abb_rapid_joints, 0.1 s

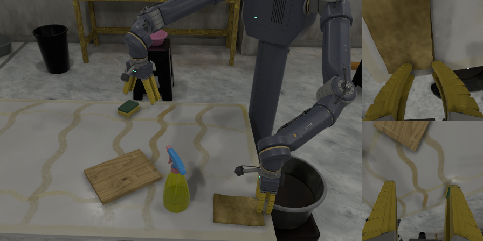R joints 72 26 -67 73 112 -123 78, 710 -205 203, 0 0 -100, 10 -100 0, 110. L joints 57 28 -57 48 88 -99 -14, 725 371 11, 0 0 -100, -85 -53 0, 44. Camera 1504 650 902, -63 -52 -57, -64 77 0
T_ROB_R: MoveAbsJ [71.9,26.3,-66.7,72.6,112.3,-122.6,78.3], vmax, fine, tool0;
T_ROB_R: g_MoveTo 110.1;
T_ROB_L: MoveAbsJ [57.2,28.2,-56.6,48.2,88.3,-98.9,-14.0], vmax, fine, tool0;
T_ROB_L: g_MoveTo 44.4;

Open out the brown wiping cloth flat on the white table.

T_ROB_R: MoveAbsJ [71.9,26.3,-66.7,72.5,112.2,-122.6,78.3], vmax, fine, tool0;
T_ROB_L: MoveAbsJ [57.1,28.0,-56.6,47.6,88.0,-98.3,-14.6], vmax, fine, tool0;
T_ROB_L: g_MoveTo 43.7;
